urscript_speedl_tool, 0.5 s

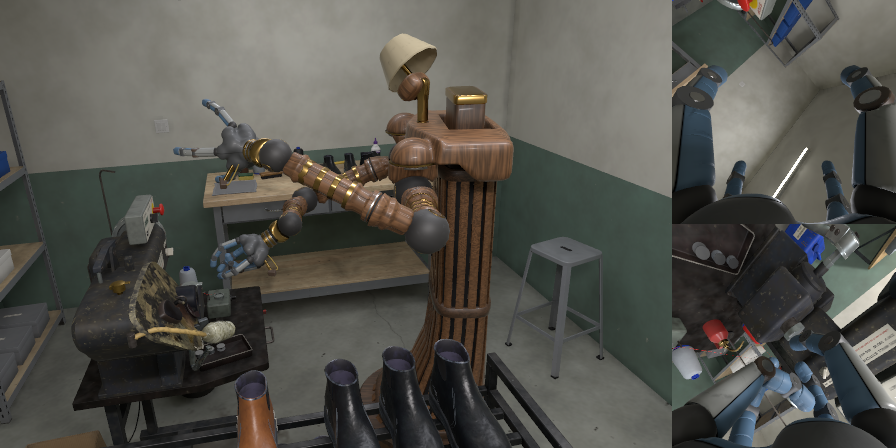R -419 770 1609, -84 50 -20, -49 -87 -12, 0, tips 0 34 122, 25 0 179, 0 38 179, -25 0 179. L -360 299 1472, -70 0 71, -71 4 -70, 195, tips 0 110 179, 110 0 179, 0 -110 179, -110 0 179. Base. Camera 1823, -1 36 93, 100 4 0

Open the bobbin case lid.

speedl(in_tool([0.058, -0.021, 0.090, -0.20, -0.05, 0.05]), a=5) # right
rq_move(255) # right
set_thumb([0.000, 0.000, 0.000]) # right
set_index([0.000, 0.000, 0.000]) # right
set_middle([0.000, 0.000, 0.000]) # right
set_ring([0.000, 0.000, 0.000]) # right
speedl(in_tool([0.000, 0.000, 0.000, 0.00, 0.00, 0.00]), a=5) # left
rq_move(0) # left
set_thumb([0.000, 0.000, 0.000]) # left
set_index([0.000, 0.000, 0.000]) # left
set_middle([0.000, 0.000, 0.000]) # left
set_ring([0.000, 0.000, 0.000]) # left
set_base([0.000, 0.000, 0.000])
